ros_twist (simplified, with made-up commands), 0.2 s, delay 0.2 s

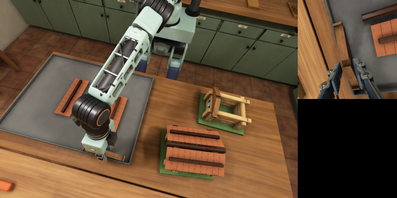R 767 -91 60, 17 0 -99, -99 0 -17, 29. Base. Camera 840 53 671, -49 -5 -87, -23 97 8

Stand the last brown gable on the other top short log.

twist: {linear: {x: 0.000, y: 0.000, z: -0.002}, angular: {x: 0.00, y: 0.00, z: 0.00}}
gripper: {position: 0.029}
cmd_vel: {linear: {x: 0.000, y: 0.000}, angular: {z: 0.00}}
